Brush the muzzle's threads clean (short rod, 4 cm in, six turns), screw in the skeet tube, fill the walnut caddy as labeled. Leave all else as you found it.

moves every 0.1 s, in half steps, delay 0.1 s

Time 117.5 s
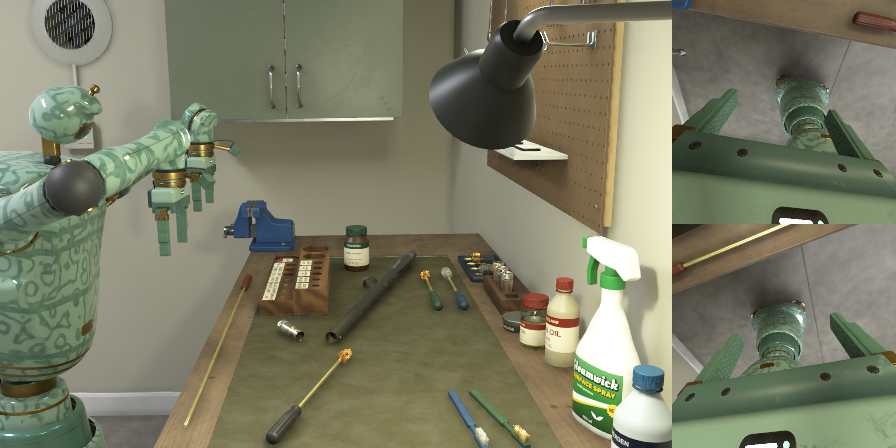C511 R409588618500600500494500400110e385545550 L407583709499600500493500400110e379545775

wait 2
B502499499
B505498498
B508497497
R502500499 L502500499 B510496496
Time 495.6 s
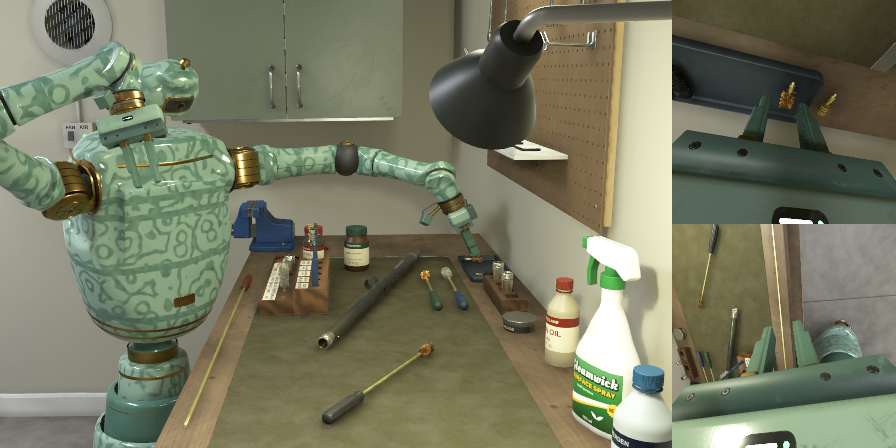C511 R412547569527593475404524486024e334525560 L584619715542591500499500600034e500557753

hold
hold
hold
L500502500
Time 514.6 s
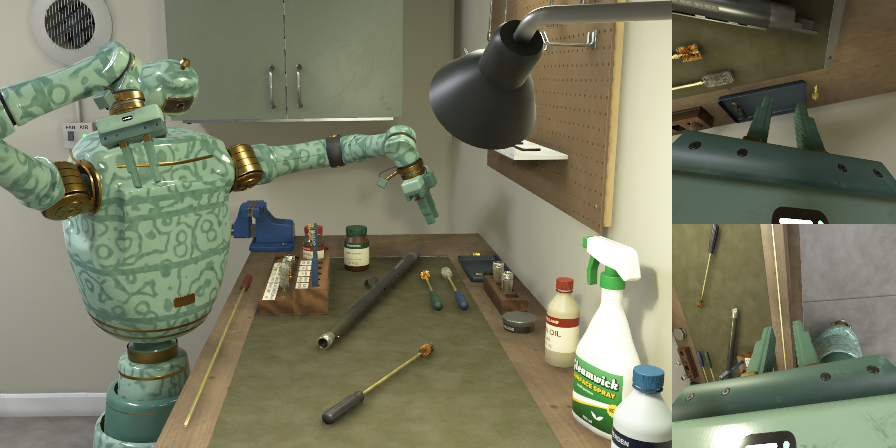C511 R412547569527593475404524486024e334525560 L562596716539592506523484596028e492555766

L588538574475464493500
L573540565480470493500
L557538550485478494500
L530522527492488496500
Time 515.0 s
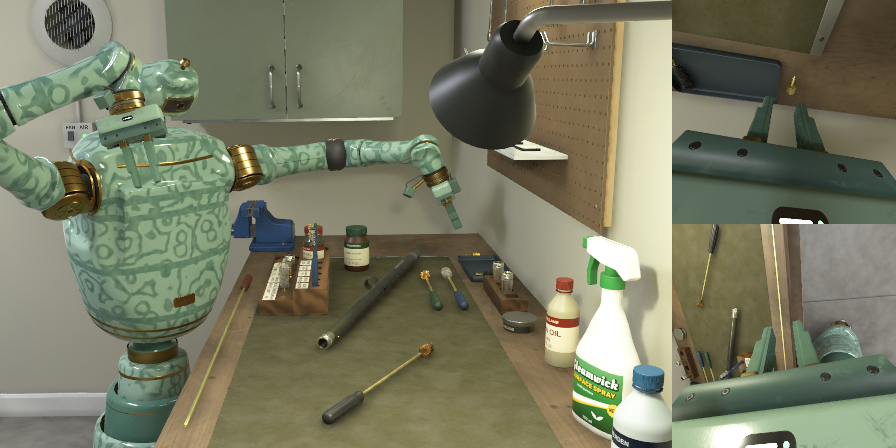C511 R412547569527593475404524486024e334525560 L576603728541591501502498600028e492556766

hold
hold
L500500500
L503506500
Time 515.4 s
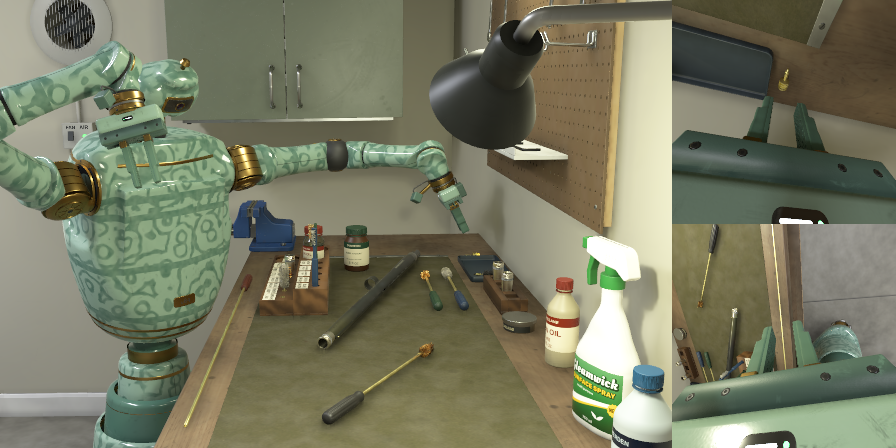C511 R412547569527593475404524486024e334525560 L579605731543591501498500600028e492556766

L514528499500502500500
L527550500
L530558500500502500500
L526552501e520494473
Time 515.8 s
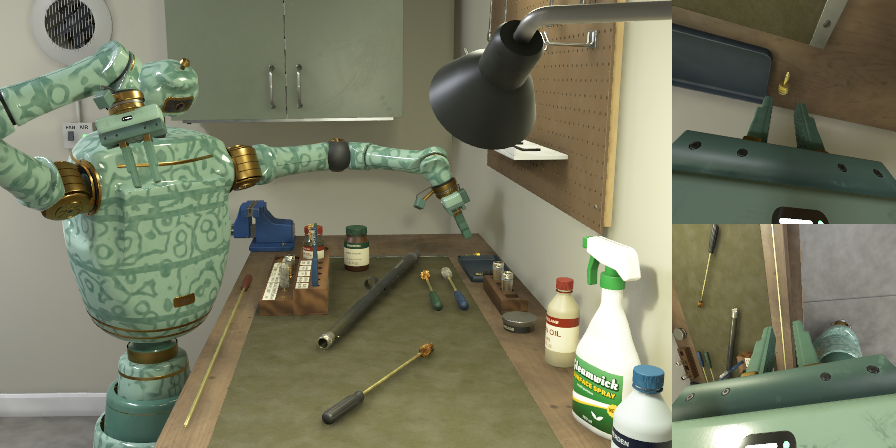C511 R412547569527593475404524486024e334525560 L583613731542591500499500600028e495556761

L520540500502502499500
L516528501
L508516501
L503504500
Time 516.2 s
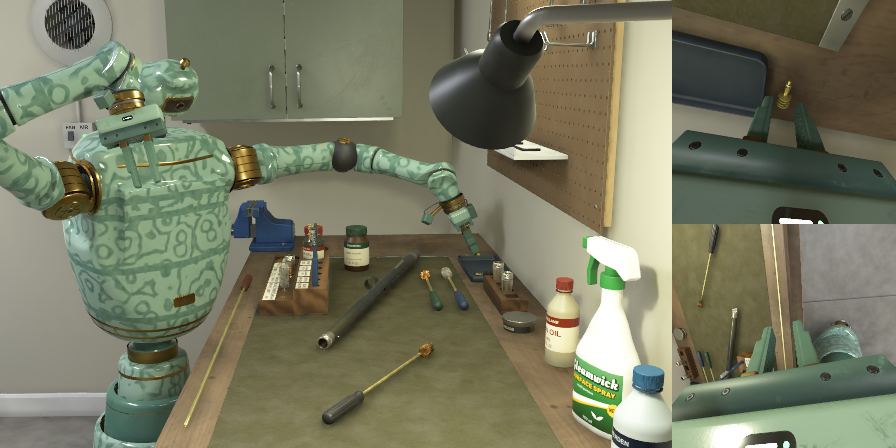C511 R412547569527593475404524486024e334525560 L587621731542591500500499600028e498556757

hold
hold
L500502500
L503506500
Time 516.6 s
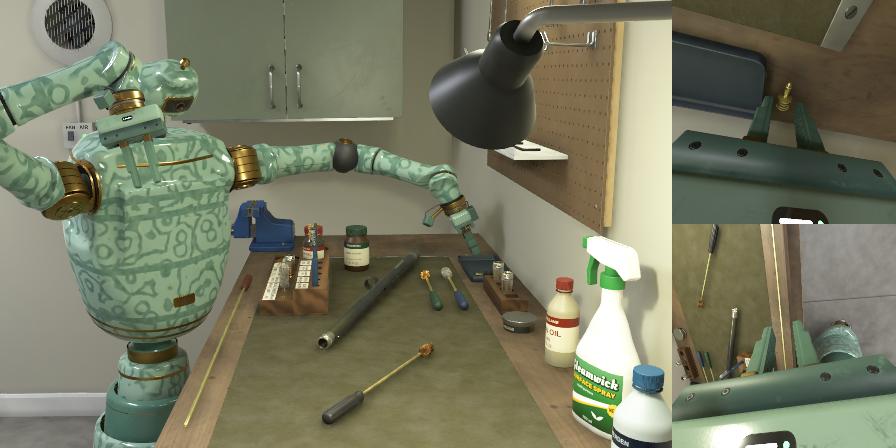C511 R412547569527593475404524486024e334525560 L587622731542591500500500600028e498556757

L503508500
L503508500
hold
hold
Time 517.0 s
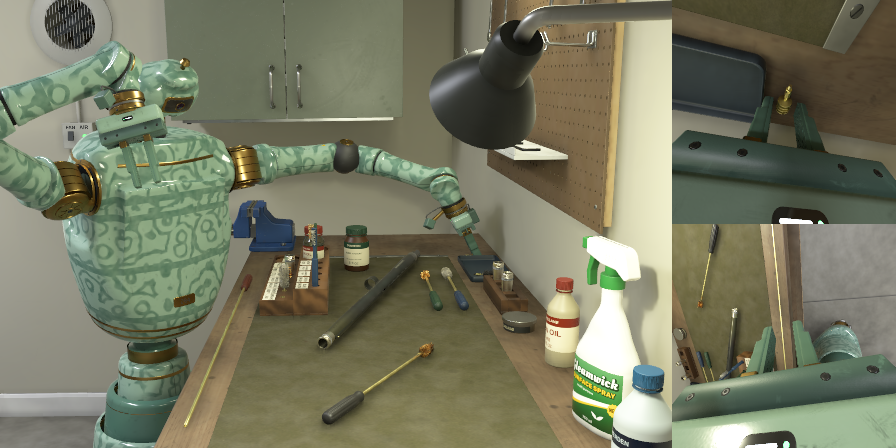C511 R412547569527593475404524486024e334525560 L588623731542591500500500600028e499556756

hold
L500498500500500500472
hold
hold
L498500501
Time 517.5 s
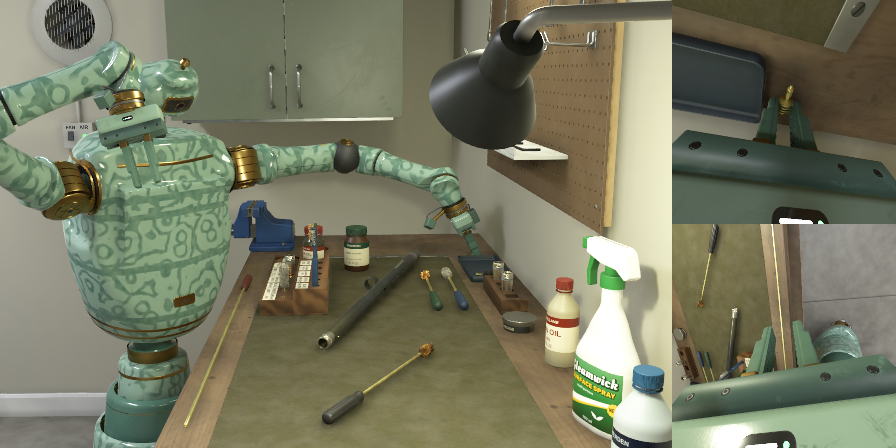C511 R412547569527593475404524486024e334525560 L588623731542591500500500600015e499556755

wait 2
L500490500
L497476500
L490460493499498498500
L475452483498494501500
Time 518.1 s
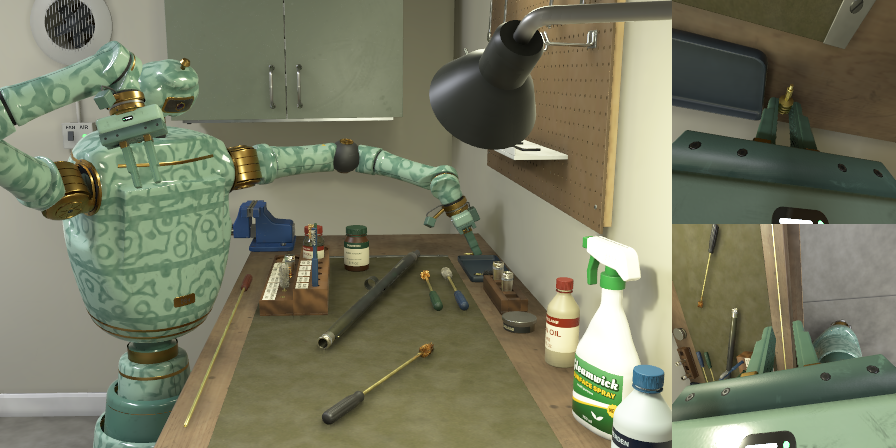C511 R412547569527593475404524486024e334525560 L587619730543590500500500600015e498555757

L451454461498488501500
L429464438500486500500
L420472425502482499500
L419478421499480498500
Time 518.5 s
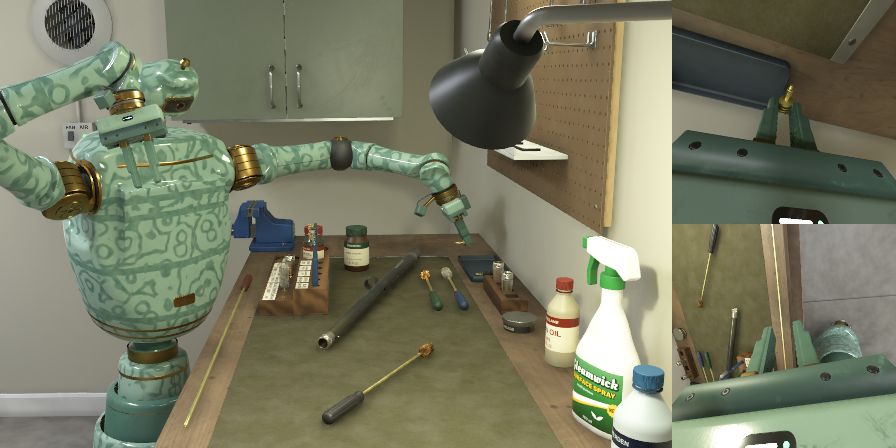C511 R412547569527593475404524486024e334525560 L576611720543590504491500600015e494555762

L421484414499476498500
L424488412499474498500e522476466
L428492409500472497500e529468449
L429492408500470497500e530466430
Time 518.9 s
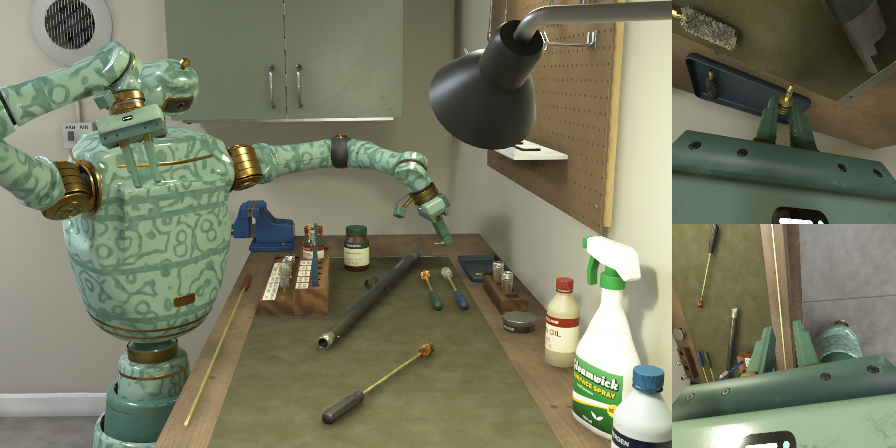C511 R412547569527593475404524486024e334524560 L560608702544589511473501596015e498550756

L434496407500468500500e534466415
L437498405500468500500e532468402
L439500401501468502500
L441500400500470503500
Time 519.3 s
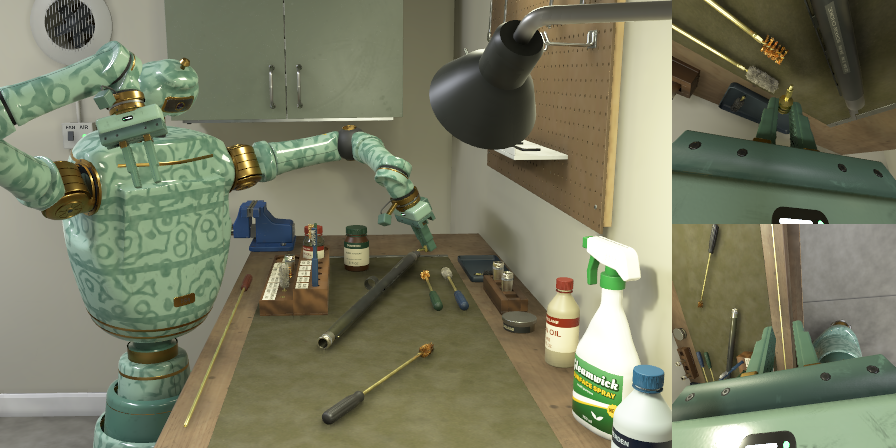C511 R412547569527593475404524486024e334525560 L547607682541588522451501587015e505544735

L448500399497470502500
L452504399497472502500
L454506395497474502500
L459506394497476502500
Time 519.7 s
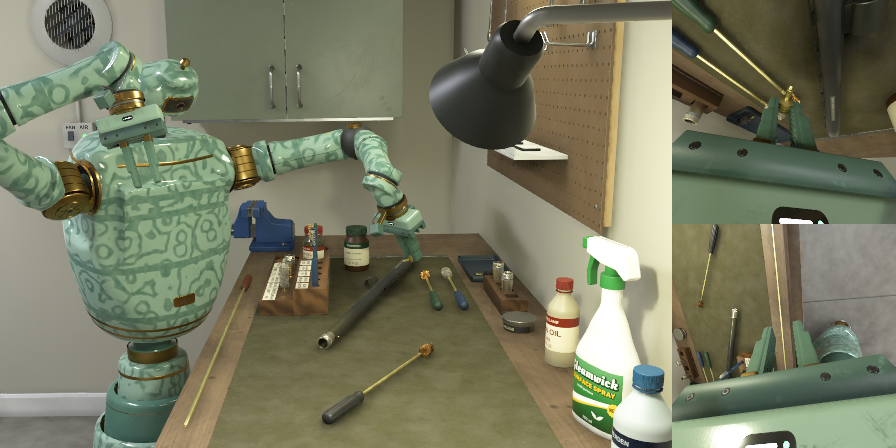C511 R412547569527593475404524486024e334524560 L536608659534589530433500574015e507543710

L462508391497480502500
L465512392497482502500
L472518391497482500500
L478524397497484500500
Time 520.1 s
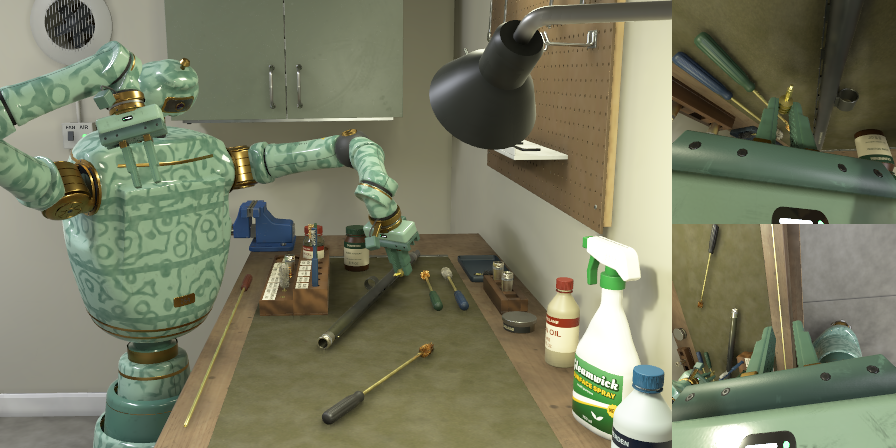C511 R412547569527593475404524486024e334524560 L528611635526590534422499563015e500547684

L488538427497490500500
L496552461
L502546489499500498500
L504530499
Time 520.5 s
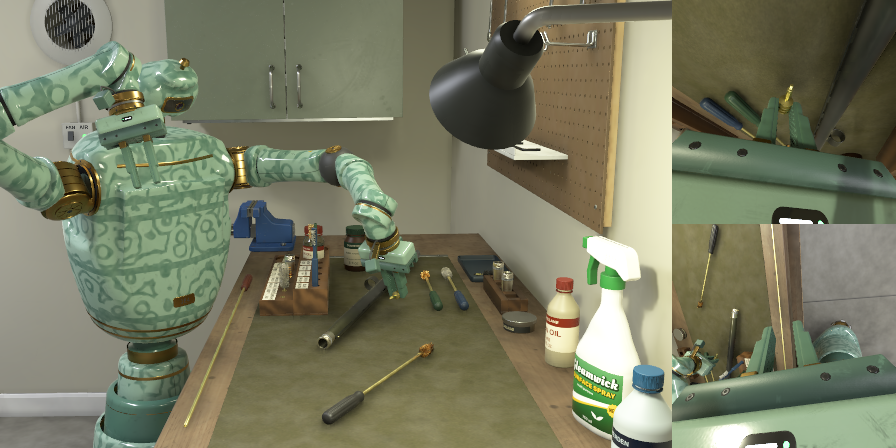C511 R412547569527593475404524486024e334525560 L525621622524591535418500557015e494556672

L503512500
L501504502500500500516
hold
hold
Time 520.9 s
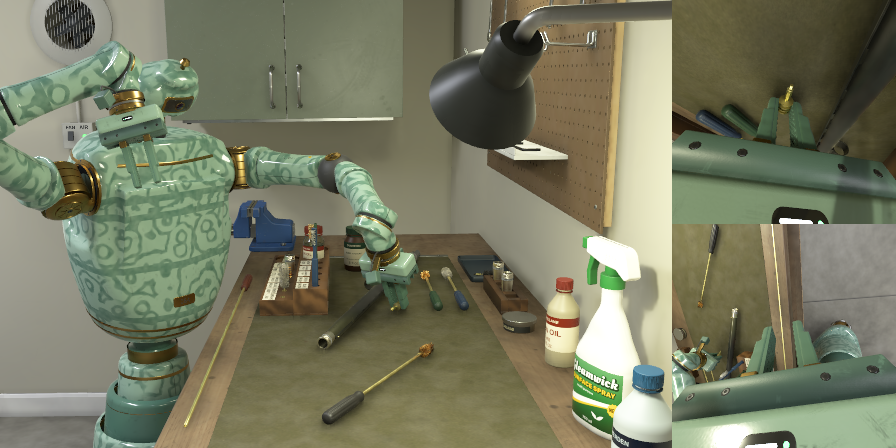C511 R412547569527593475404524486024e334525560 L525623622524591535418500557029e494557671

hold
hold
hold
hold
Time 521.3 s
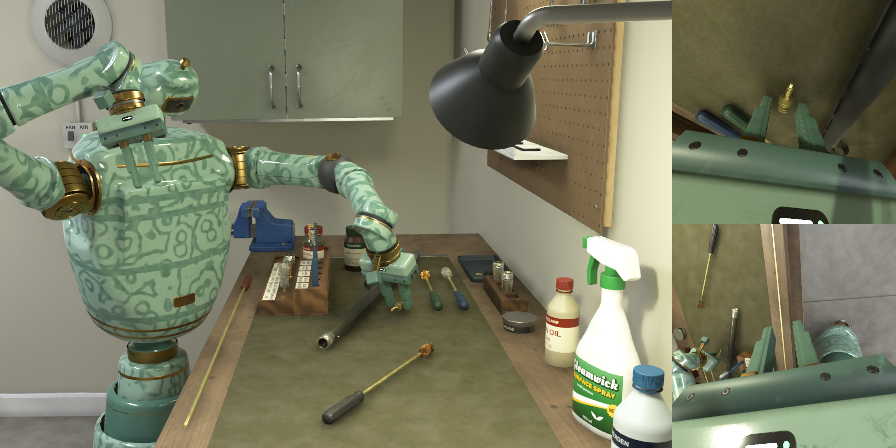C511 R412547569527593475404524486024e334525560 L525623622524591535418500557031e494557671

L497488500
L495476496
L495464494499504498500
L497456492499510498503
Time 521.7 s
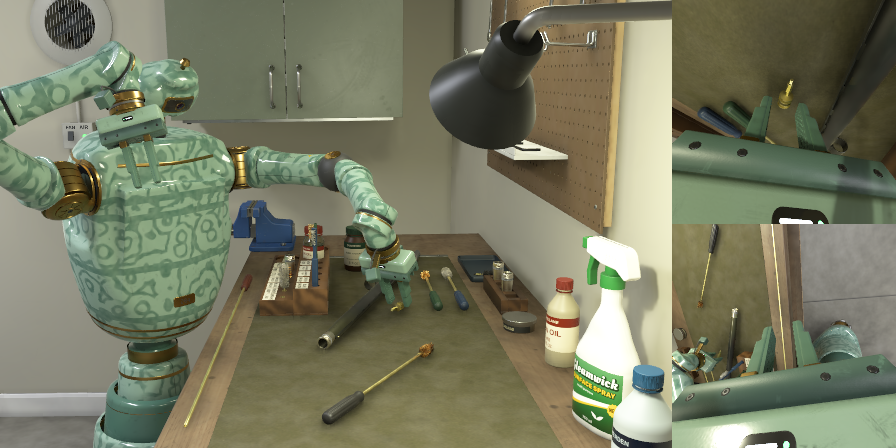C511 R412547569527593475404524486024e334525560 L525620621524591535418500557031e494554671

L511456494496528498500
L526462495492548496500
L533470498489560496500
L533476498488560497500
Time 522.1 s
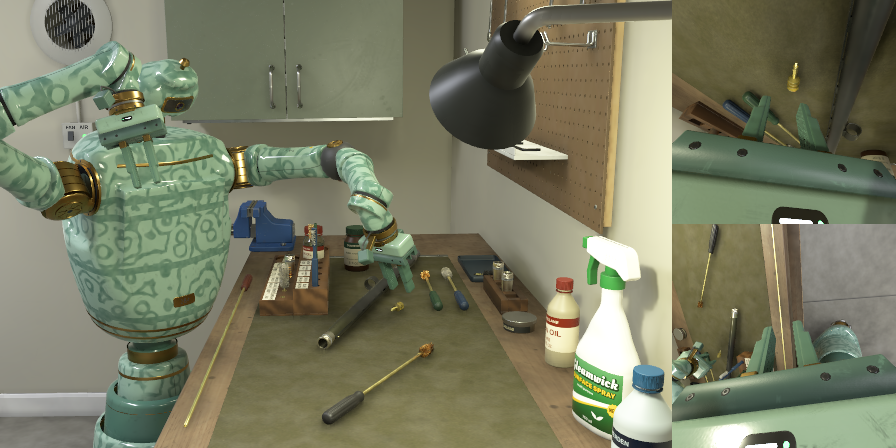C511 R412547569527593475404524486024e334525560 L529610620536591520441506580034e498548680

L530480497488560497500
L526482498487560500500
L523486501488560501500
L522488499490560500500
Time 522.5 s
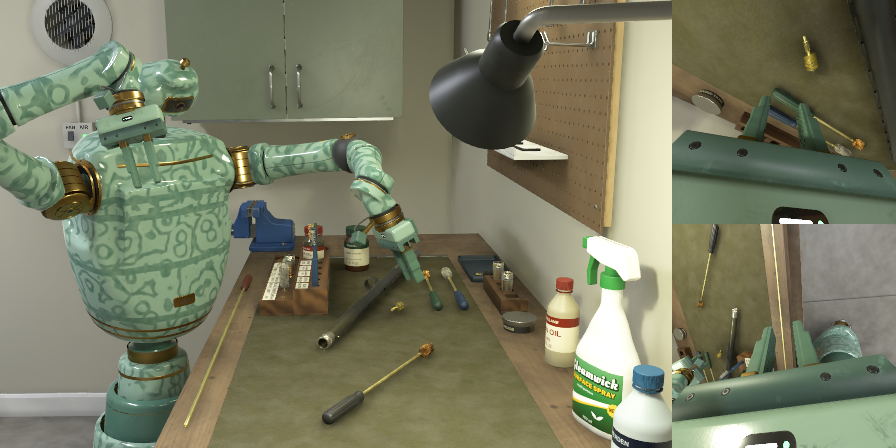C511 R412547569527593475404524486024e334525560 L536607619540592493482515597034e505548695

L519488499490558500500
L518488501492560499500
L515488504493560498500
L514490505493560498500
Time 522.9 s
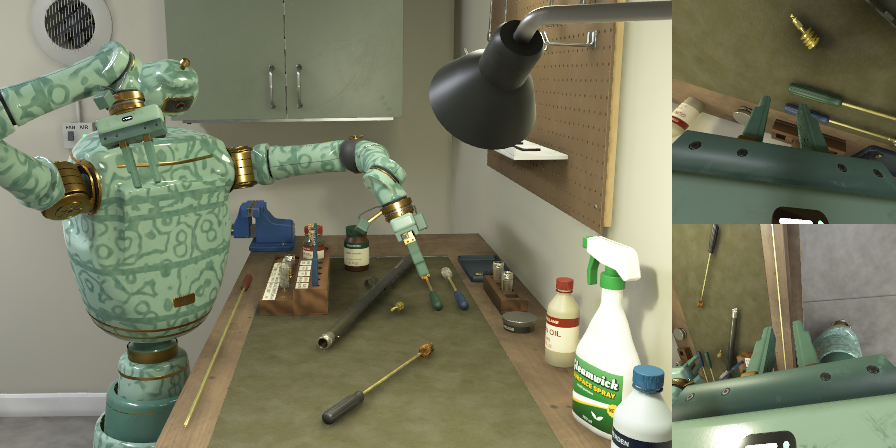C511 R412547569527593475404524486024e334525560 L539604619532590471526521594034e507550707

L514490505495562496500
L515490506495560494500
L513490508494560492500
L513492510494558489500
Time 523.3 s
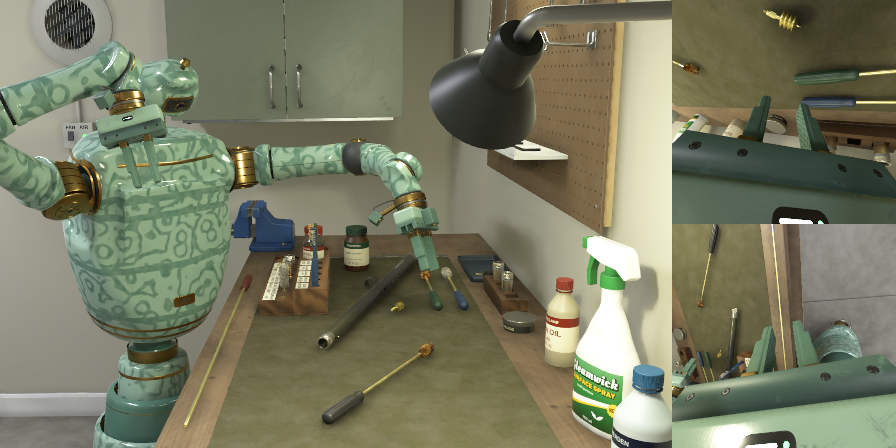C511 R412547569527593475404524486024e334525560 L542602620520588457561523576034e508553714

L511492512492560486500
L506494515490558487500
L504496519489558486500
L498500521489558486500
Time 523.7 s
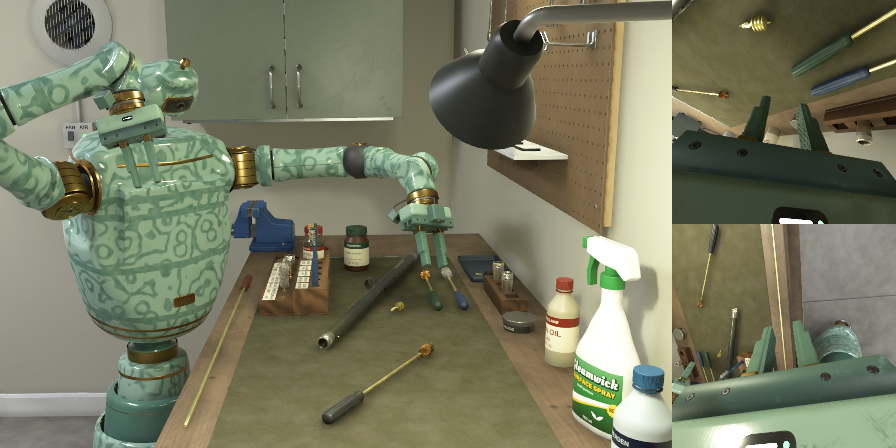C511 R412547569527593475404524486024e334525560 L544601623507583445589520541034e509556719

L488504521488556487500
L480508520486558488500
L475510521485558486500
L470514517486558488500
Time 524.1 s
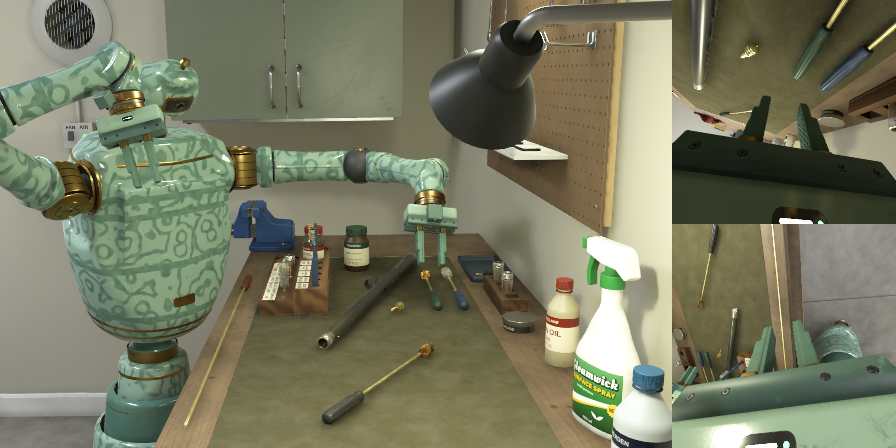C511 R412547569527593475404524486024e334525560 L542602627489578438599512498034e508560724

L465518516486560491500
L464520515487558492500
L468522511491552492500
L472522506494542495500
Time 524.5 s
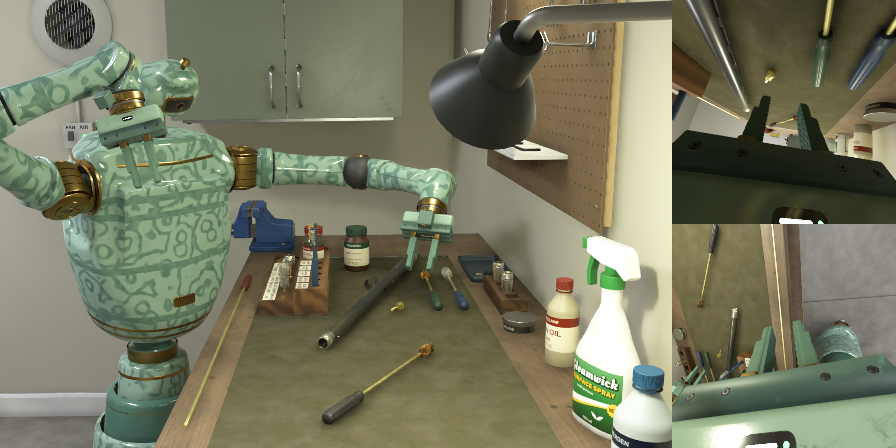C511 R412547569527593475404524486024e334525560 L534607631466572440588502452034e508564722

L484512502498524497500
L494504502
hold
hold
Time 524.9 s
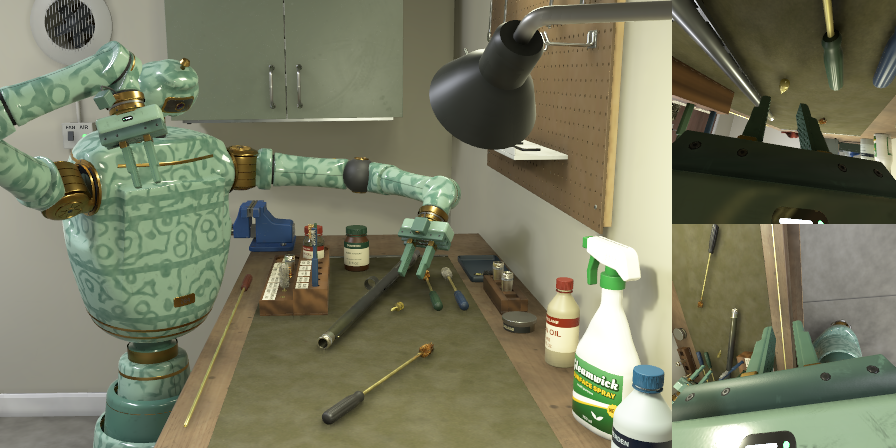C511 R412547569527593475404524486024e334525560 L532608631461572443582500443034e508565720

L485524479
L472546459
L468552454
L471546461
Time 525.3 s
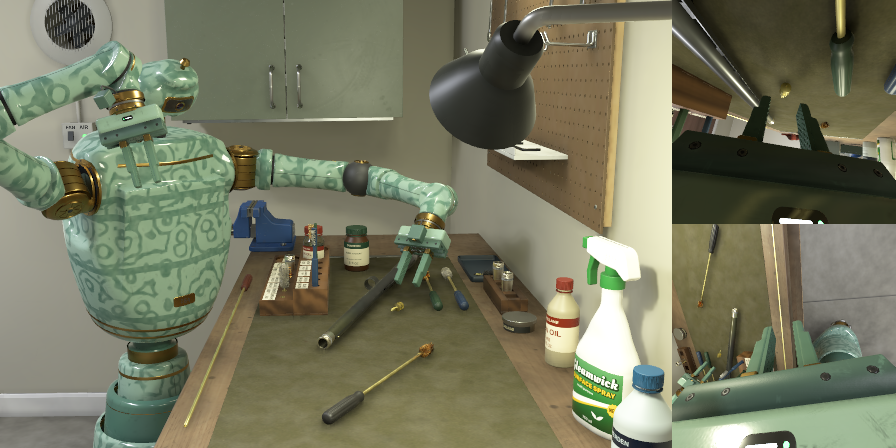C511 R412547569527593475404524486024e334525560 L527616624460572443582500443034e508569715

L478534474
L485522484
L493512490
L496506495
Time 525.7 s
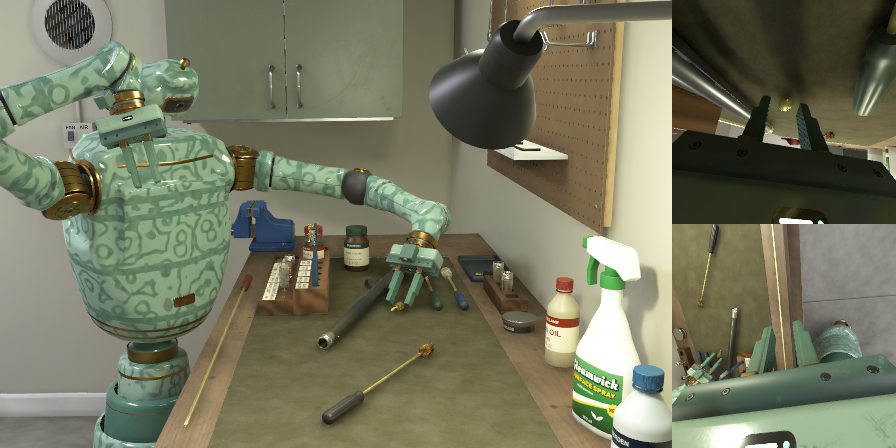C511 R412547569527593475404524486024e334525560 L524622620460572443582500443034e507572712

L499502498
hold
hold
L500498500500500500466
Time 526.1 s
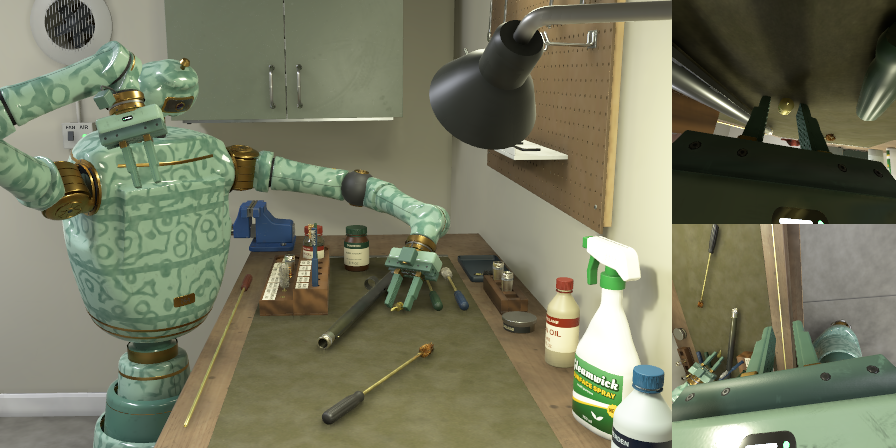C511 R412547569527593475404524486024e334525560 L524623619461572443582500443034e507572712

hold
hold
hold
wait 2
L498488501
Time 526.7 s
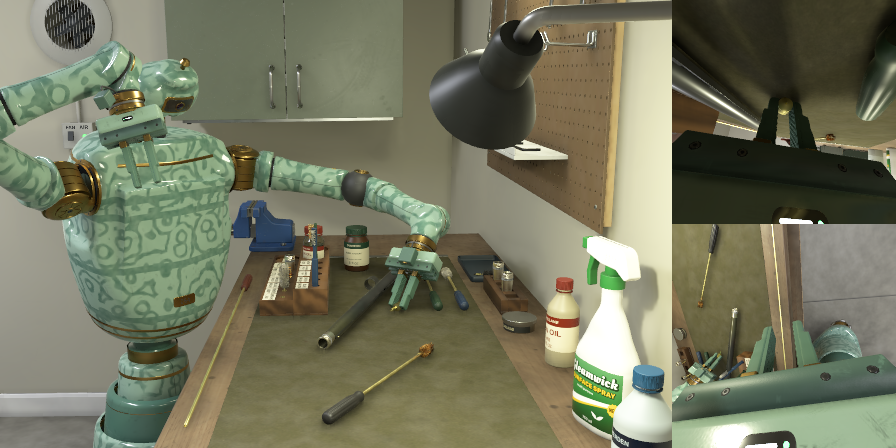C511 R412547569527593475404524486024e334525560 L524623619461572443582500443015e507572712

L497474500
L492456496502504493500
L483442490505508486500e506454495
L465426479511514477500
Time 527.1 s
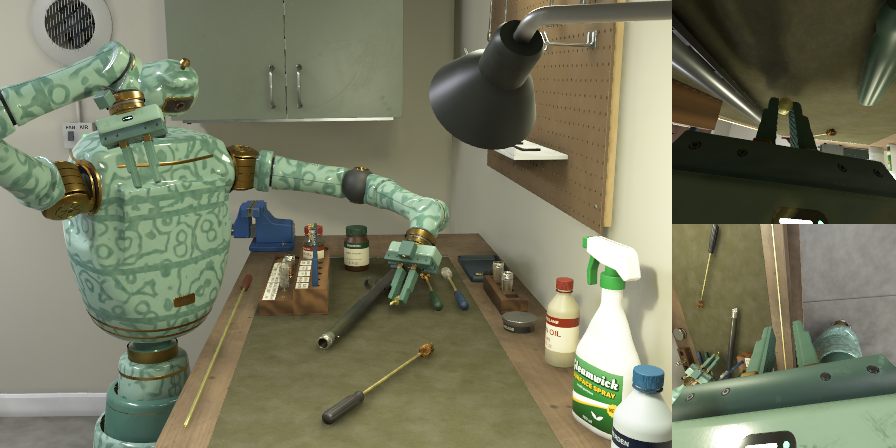C511 R412547569527593475404524486024e334525560 L523616619462574445581498442015e508566712

L446418471515520469500
L433418467519526461500
L430424470522528456500
L431432474523530453500
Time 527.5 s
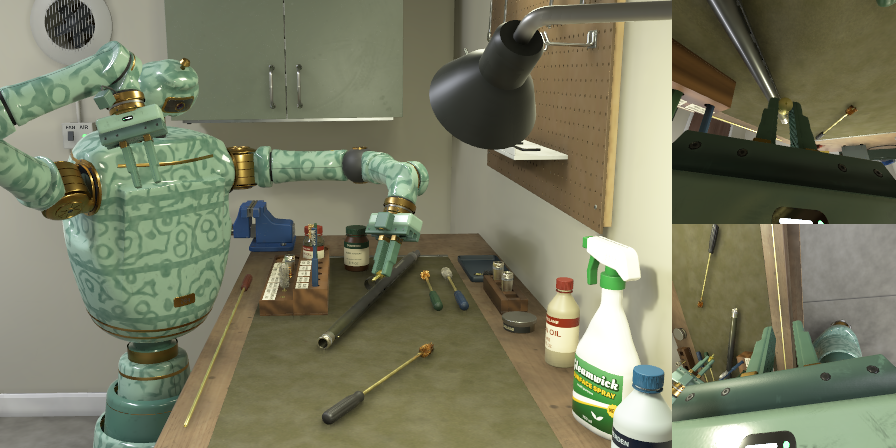C511 R412547569527593475404524486024e334525560 L511599612474588460569487428015e507550704

L432440478523530453500
L431448484524530452500
L432454488526528451500
L430460492525526449500
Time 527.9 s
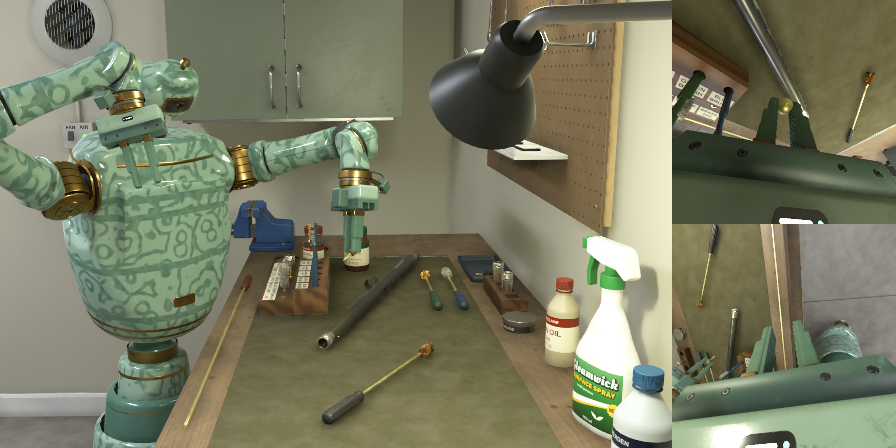C511 R412547569527593475404524486024e334525560 L495586608506598482541481411015e499532690

L426468498522526449500
L423480507520526450500
L418494516521526447500
L417518529519526449500
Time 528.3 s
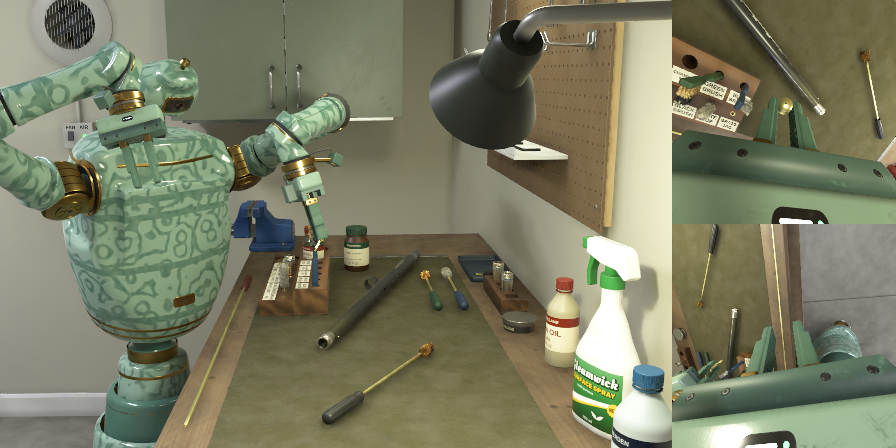C511 R412547569527593475404524486024e334525560 L480582608536593492519484403015e484518678

L424542542519524451500
L440566547518522457500
L457582547515520464500
L477582529511514477500
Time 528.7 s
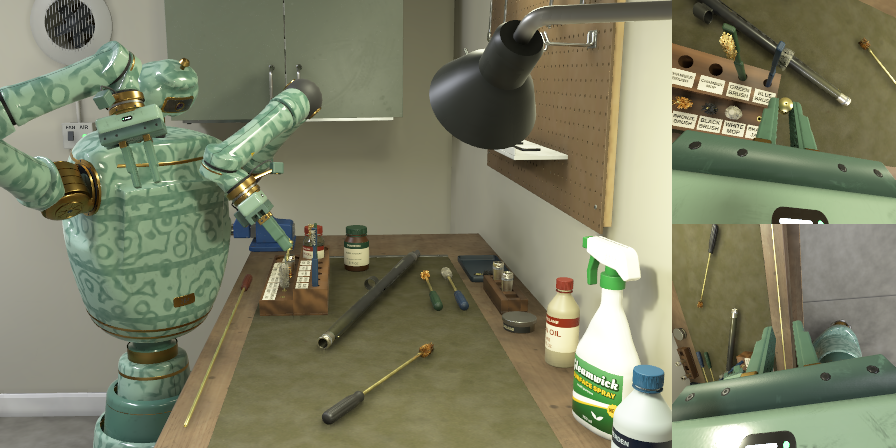C511 R412547569527593475404524486024e334525560 L466593617566575494497495400015e470515665

L491572514506506488500
L496542505504502495500
L498514501
hold
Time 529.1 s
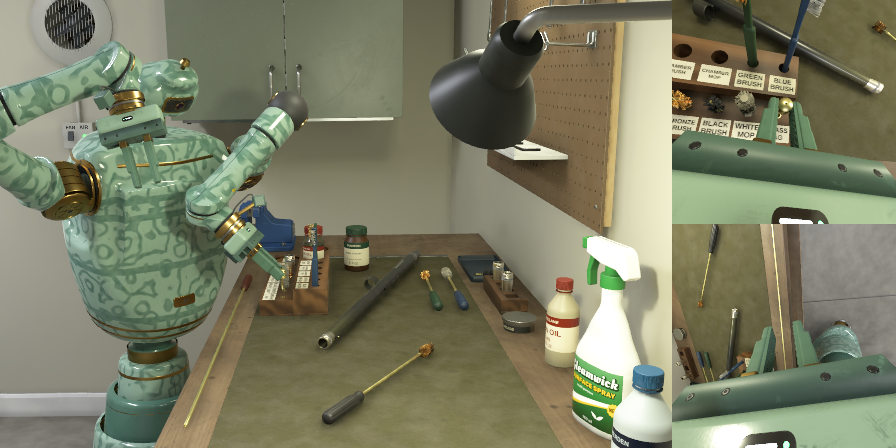C511 R412547569527593475404524486024e334525560 L464605620572569494492500400015e467520659

hold
L502510503
L502522506
L501524504
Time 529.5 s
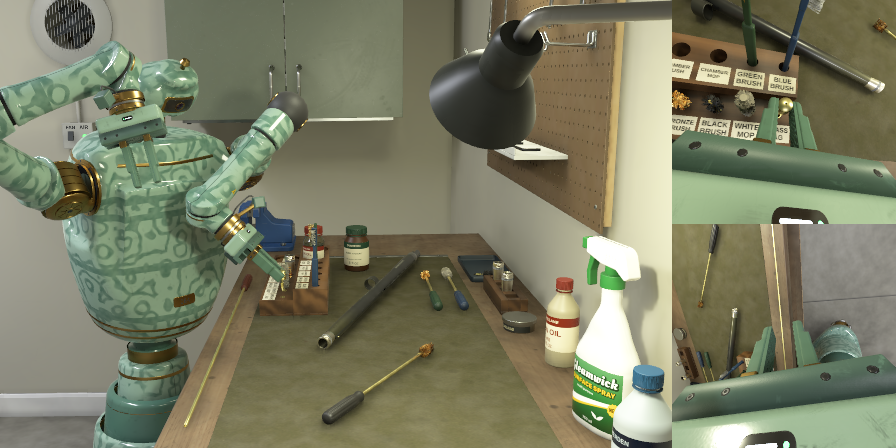C511 R412547569527593475404524486024e334525560 L464607620572569494492500400015e467522659

L500520500
L502512499
L504506499
L504502502
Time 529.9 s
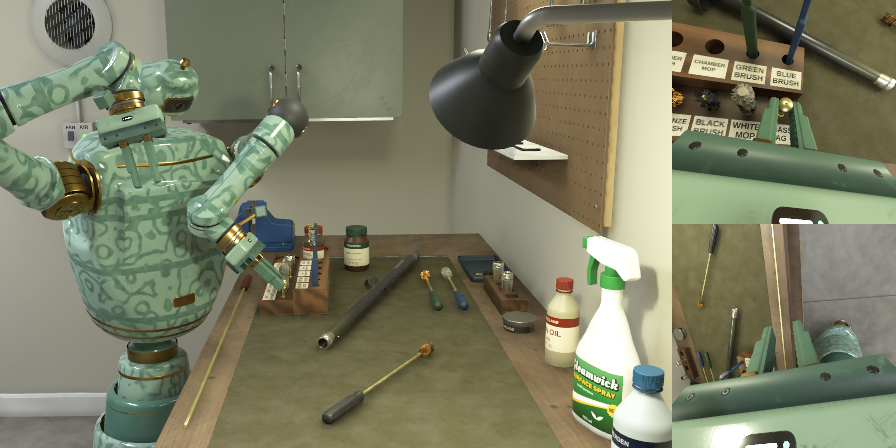C511 R412547569527593475404524486024e334525560 L464610620572569494492500400015e467524657

L502502503
L501502504
hold
L499502506
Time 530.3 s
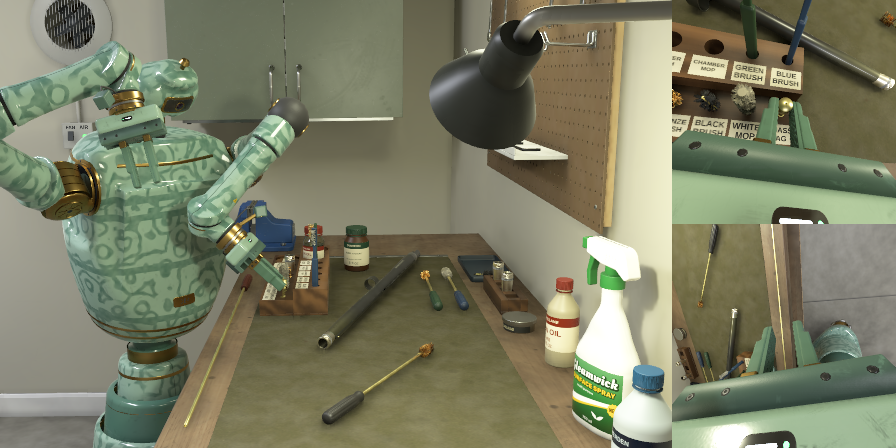C511 R412547569527593475404524486024e334525560 L464610620572569494491500400015e467524658

L496502505
L497504502
L497504500
L496504498
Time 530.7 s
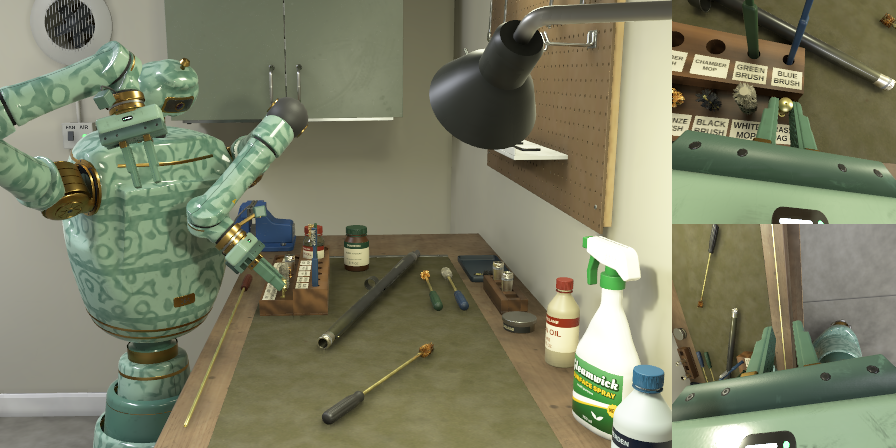C511 R412547569527593475404524486024e334525560 L464610620573568494492500400015e467524657

L498504497
L499504496
L502504496
L503504498
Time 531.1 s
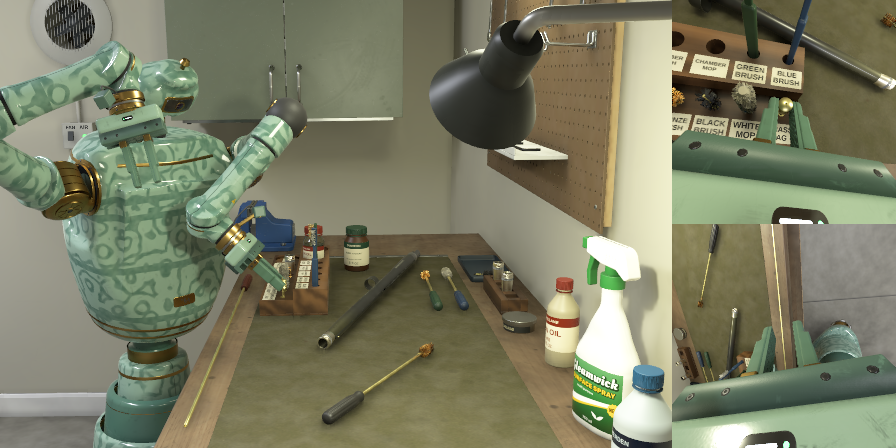C511 R412547569527593475404524486024e334525560 L464610620573569495492501400015e467524657

L504504499
L503508500
L501510502
L498512501
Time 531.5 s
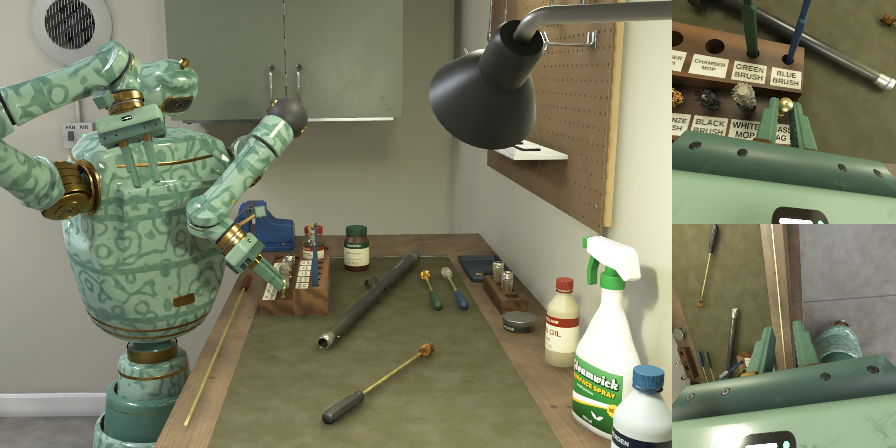C511 R411547569527593475404524486024e334525560 L464610620573568494492500400015e467524657

hold
hold
hold
L503506500
L504502499
